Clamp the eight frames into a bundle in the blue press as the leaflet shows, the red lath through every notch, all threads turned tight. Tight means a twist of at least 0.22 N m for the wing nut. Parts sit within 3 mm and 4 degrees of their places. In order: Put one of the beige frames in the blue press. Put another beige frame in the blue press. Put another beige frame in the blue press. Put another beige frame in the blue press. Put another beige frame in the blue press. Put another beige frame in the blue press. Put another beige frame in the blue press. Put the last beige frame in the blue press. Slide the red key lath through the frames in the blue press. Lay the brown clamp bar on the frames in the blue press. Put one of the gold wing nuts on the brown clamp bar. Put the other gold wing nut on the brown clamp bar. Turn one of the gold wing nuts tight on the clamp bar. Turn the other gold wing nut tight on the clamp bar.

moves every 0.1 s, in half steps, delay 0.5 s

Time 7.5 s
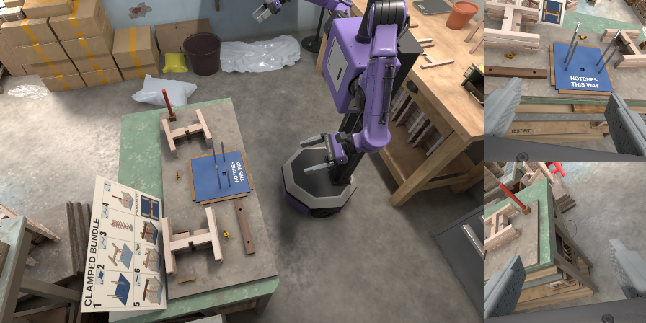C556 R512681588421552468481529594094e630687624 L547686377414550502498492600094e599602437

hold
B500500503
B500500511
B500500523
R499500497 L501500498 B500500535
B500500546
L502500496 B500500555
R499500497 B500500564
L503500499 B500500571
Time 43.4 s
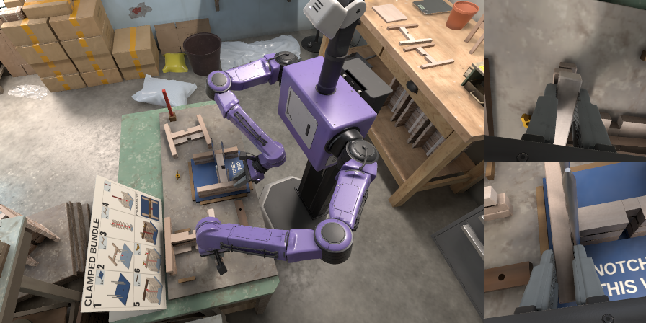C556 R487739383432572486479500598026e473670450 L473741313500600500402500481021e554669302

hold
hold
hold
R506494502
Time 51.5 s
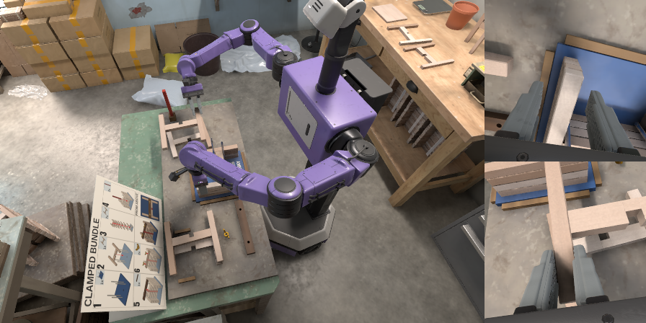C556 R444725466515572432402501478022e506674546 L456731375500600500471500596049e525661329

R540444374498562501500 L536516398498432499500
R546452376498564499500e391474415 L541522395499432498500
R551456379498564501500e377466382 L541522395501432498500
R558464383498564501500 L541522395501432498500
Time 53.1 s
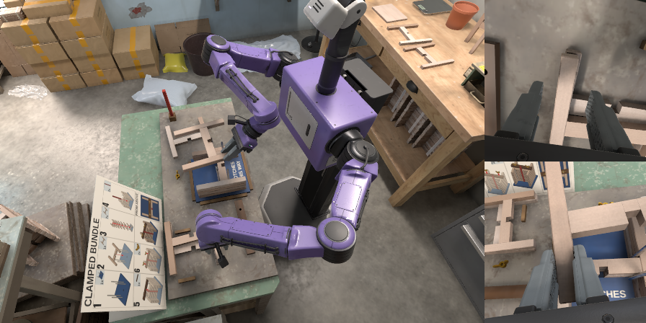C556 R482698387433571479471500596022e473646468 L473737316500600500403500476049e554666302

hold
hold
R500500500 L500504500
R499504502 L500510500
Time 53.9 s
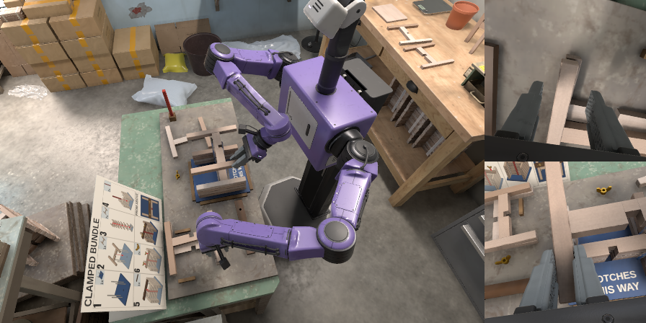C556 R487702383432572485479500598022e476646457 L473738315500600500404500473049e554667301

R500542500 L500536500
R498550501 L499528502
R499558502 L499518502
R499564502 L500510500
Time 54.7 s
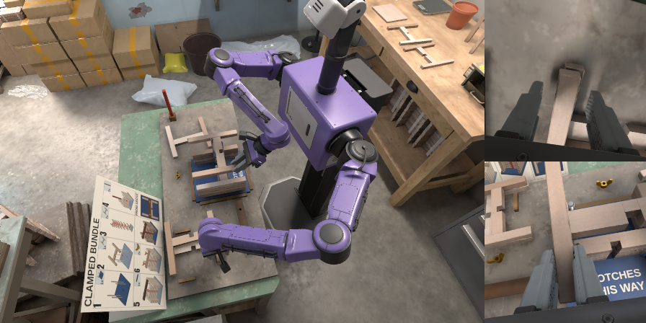C556 R487711383431571486480500598022e475650455 L473748315500600500403500474049e553671302

R499528502
R501514502
R500504500
R500502500501500498521 L502498501
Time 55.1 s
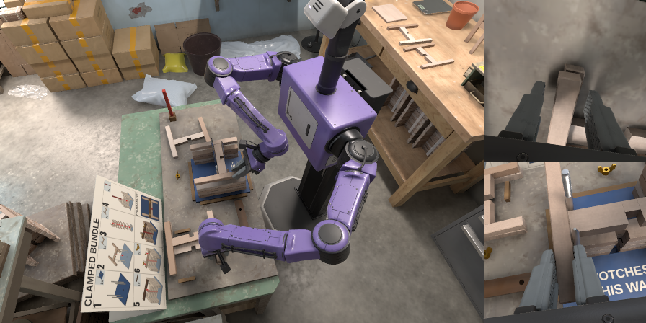C556 R487723383431571486480500598022e474657452 L473749315500600500403500474030e553671302

L500492500
L500484500
L499470502
R502500501 L499458502
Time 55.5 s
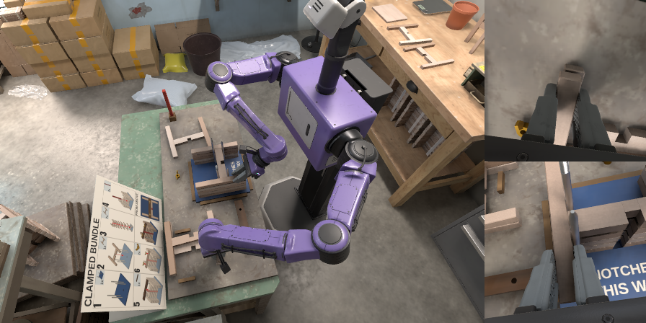C556 R487729383431571486480500598022e474661451 L473749315500600500403500474021e553671302

L499448502
L500448500
L500458500
L500470500
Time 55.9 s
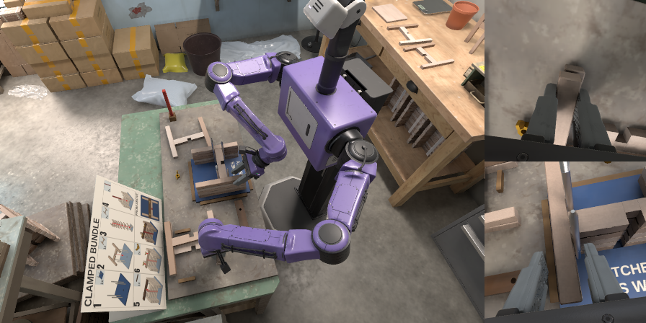C556 R487730383432572486480500598043e474661451 L473748314501600500403501474021e553671302

hold
hold
hold
R504494501 L498492508499506502500
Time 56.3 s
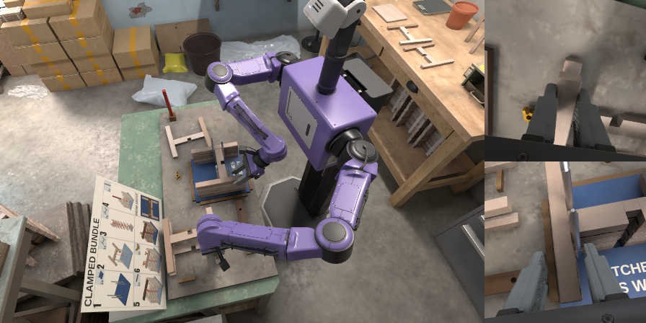C556 R487730383432572486480500598043e474661451 L473740315500600500403500474021e554667302

R509486505 L497486518499514502500
R515470512498502499500 L494470536499528502500
R517454523497508497500 L492458552502542501500
R509436544494516492500 L486440567502556501500
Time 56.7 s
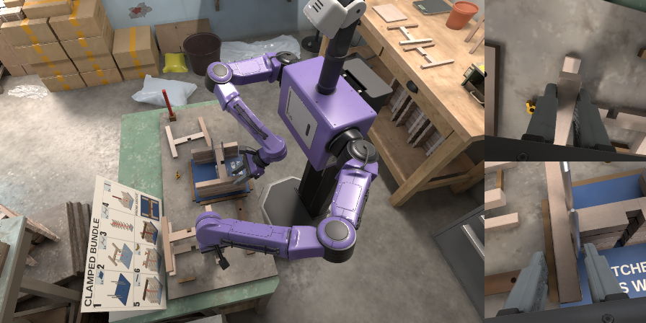C556 R487730383432572486480500598043e474661451 L473736315501600500403501474021e554666302

R499426564493524488508 L480430575500564500500
R482424590491534481500 L474422580500568500500
R467432607489542478500 L470418581500568500500
R453448622486546475500 L466418580502568501500
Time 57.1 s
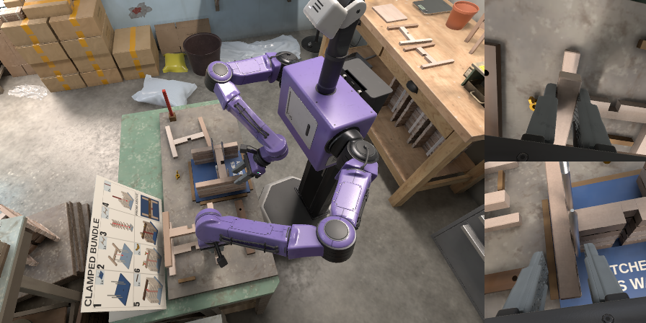C556 R488728384432572486480500598043e474660451 L473735317500600500402500481021e554665302

R445464628486546475500 L465422582502568501500
R440482631486548474500 L465428584501568502500
R438494630486548474500 L465436590501568502500
R436508630486548474500 L468446595502568501500
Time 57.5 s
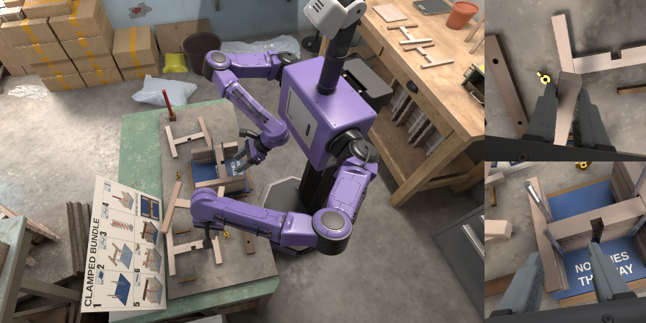C556 R489715394435576491493505600051e472654461 L469723330501600500402501519021e549658306

R435520627488548476500 L473460600502568501500
R433532625488548476500 L480476604500566500500
R434540621488548476500 L484492605501564502500
R433548617486548475500 L490508592502554501500
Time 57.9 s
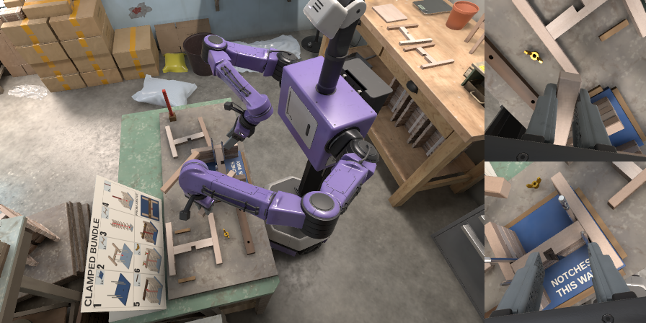C556 R479708416447585501521513597051e469656489 L463709344501600500419501559021e541651314

R434556613486546475500 L494516575502542501500
R436566607486546475500 L498518545502524501500
R439572602488546476500 L500514523502512501500
R443580595488546476500
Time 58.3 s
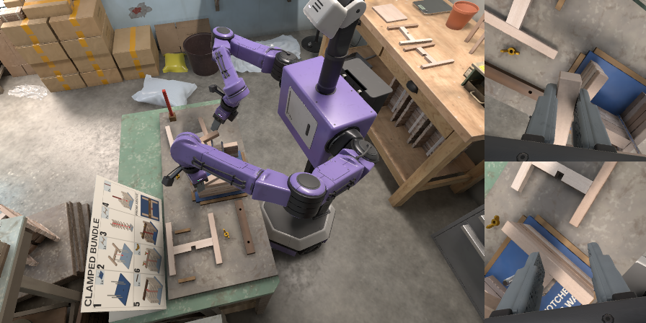C556 R467710438462592506550515585051e476664517 L458701362500600500450500587021e533646324

R448582585487544478500
R456580571489536480500 L500500500501500498500
R464570557492528485500
R479550534494518490500
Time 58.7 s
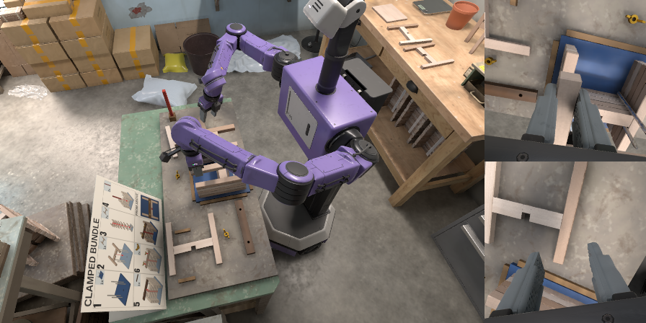C556 R455720458479598506575511566051e490671535 L456703376500600500477500597021e527647332

R489532518497510495500
R497514505
hold
hold
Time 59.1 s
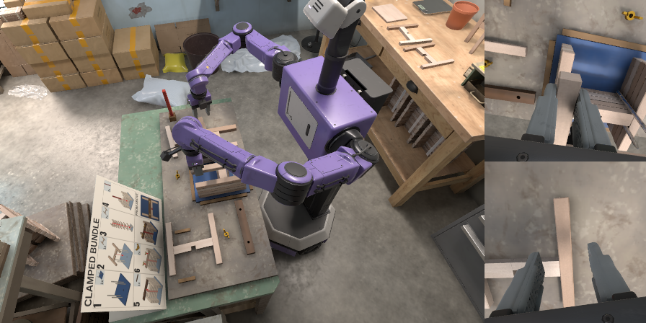C556 R446735474495600502590503542051e497674541 L456704377500600500479500598021e527647332

hold
R500504500 L502500501
R502510499 L504502499
R502522499500502500500 L504508499502502501500
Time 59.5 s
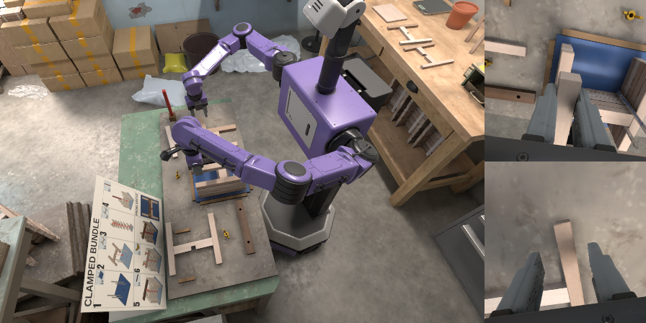C556 R442742479500600500594500535051e498675541 L456704377500600500479500598021e527647332

R502530499 L504514499
R500536500 L502522501
R500538500 L502528501
R502536501 L500534500
R502530501 L498540499
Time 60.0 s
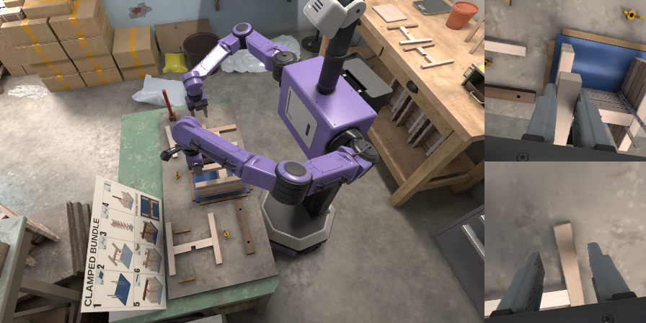C556 R442743479500600500594500535051e497675541 L456705377500600500479500598021e527647332

R500518500 L498546499
R500510500 L498552499
R500504500 L500558500
R500502500500500500460 L500560500
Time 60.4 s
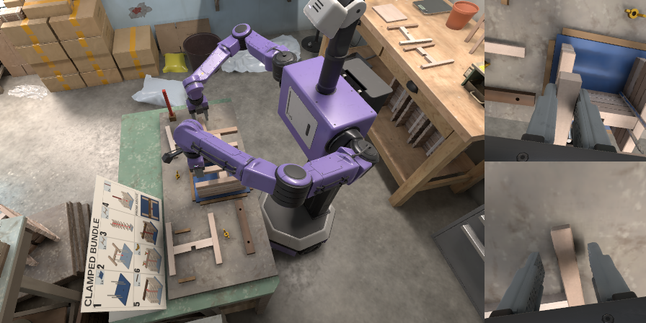C556 R443749479500600500594500534051e497676540 L457708377500600500480500598021e527649331

R500500500500500500460 L502554501
R500500500500500500460 L502542501
R500500500500500500479 L502526501
L502512501
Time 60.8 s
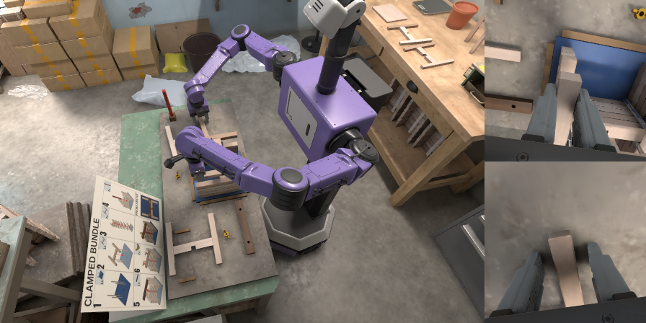C556 R443753479500600500594500534051e496676540 L456716377500600500480500598021e526653330

L502504501
R502498501 L502502501500500500521
R502492501
R502484501 L500500500
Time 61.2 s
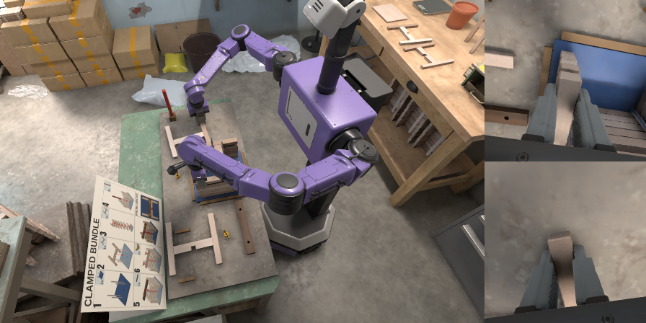C556 R443753479500600500594500534022e496677540 L456726377500600500480500598021e525658330

R500470500
R501458498499500502500
R499448498
R500448500
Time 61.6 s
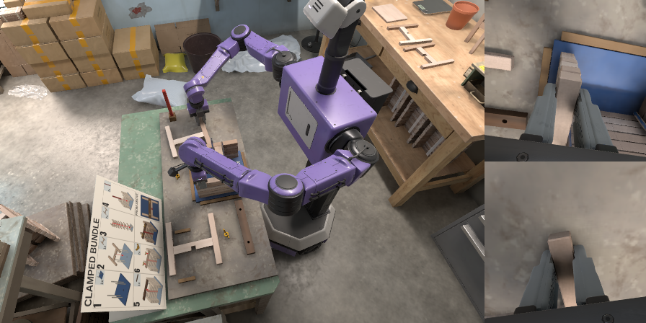C556 R443753479500600500594500534022e496677540 L456728377500600500480500598038e525659330

R500458500
R500472500
hold
R500492500
